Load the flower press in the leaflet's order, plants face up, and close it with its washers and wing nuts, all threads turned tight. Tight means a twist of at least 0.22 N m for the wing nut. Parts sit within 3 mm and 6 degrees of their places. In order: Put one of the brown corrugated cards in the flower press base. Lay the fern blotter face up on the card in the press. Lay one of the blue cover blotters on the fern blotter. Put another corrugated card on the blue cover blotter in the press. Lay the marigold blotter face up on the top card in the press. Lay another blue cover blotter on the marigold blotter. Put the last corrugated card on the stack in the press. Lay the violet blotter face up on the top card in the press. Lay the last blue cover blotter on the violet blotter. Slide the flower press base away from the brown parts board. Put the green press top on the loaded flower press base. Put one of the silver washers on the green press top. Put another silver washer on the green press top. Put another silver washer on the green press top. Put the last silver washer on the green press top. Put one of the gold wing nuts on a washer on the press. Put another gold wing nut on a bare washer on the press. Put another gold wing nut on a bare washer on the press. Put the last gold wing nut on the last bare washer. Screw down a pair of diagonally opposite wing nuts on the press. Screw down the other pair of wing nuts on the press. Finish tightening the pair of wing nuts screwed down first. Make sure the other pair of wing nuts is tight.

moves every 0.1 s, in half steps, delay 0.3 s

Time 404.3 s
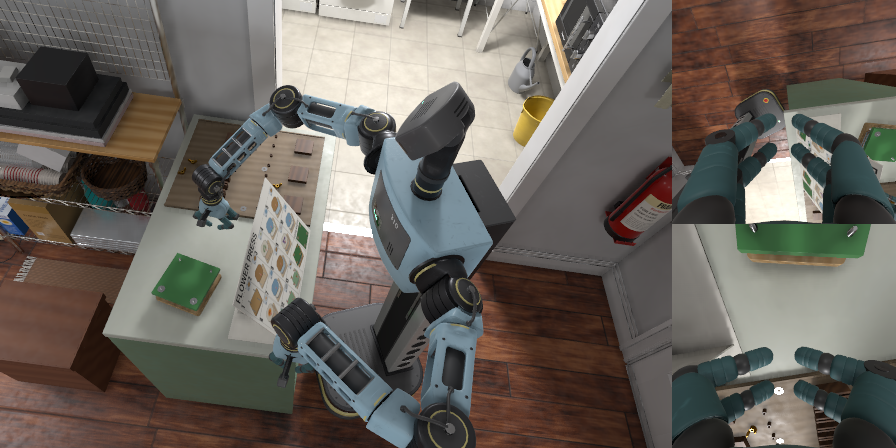C555 R431804451500600500404500528018t519483609i519517609m481517609r481483609e486716494 L499750329501600500403501524015t518515631i519484631m481485631r481516631e558689281

R514504531
R526510564
R538518594
R545528615
R548538623
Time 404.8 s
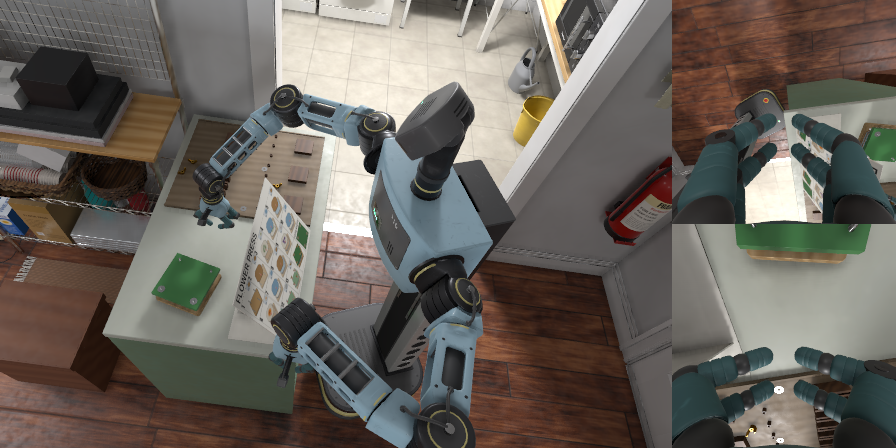C555 R432804452500600500404500528018t519483609i519517609m481517609r481483609e487716496 L499750330501600500403501524015t518515631i519484631m481485631r481516631e558689281

R547548618
R543556612
R541560599
R535556586
R527544565
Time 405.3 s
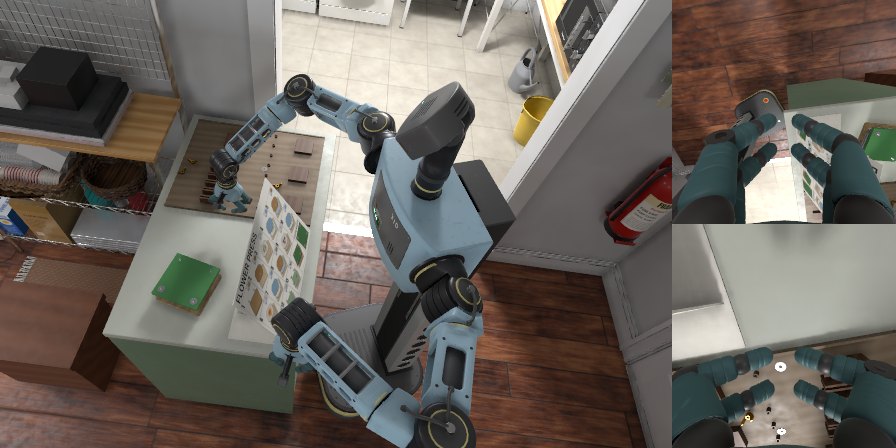C555 R440810474500600500404500528018t519483609i519517609m481517609r481483609e496715507 L499750330501600500403501524015t518515631i519484631m481485631r481516631e558689281

R519530547
R512516528
hold
hold
hold
